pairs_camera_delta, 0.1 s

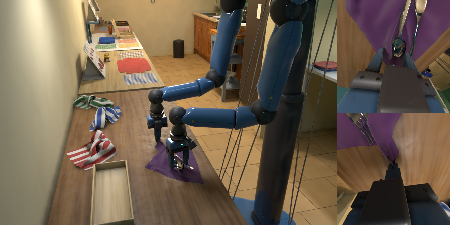R -55 129 1405, 1 91 42, -98 10 -18, 2. L 41 217 1195, 2 91 42, 90 -20 38, 58. Base. Camera 1540, -2 -91 -42

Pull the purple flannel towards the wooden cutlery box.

R: position x=+0 y=+0 z=+0 rotation rx=+0.0 ry=+0.0 rz=+0.0 grip=+1 | L: position x=+0 y=-7 z=-4 rotation rx=+0.0 ry=+0.0 rz=-0.1 | base forward=+0 left=+0 turn_left=+0.0
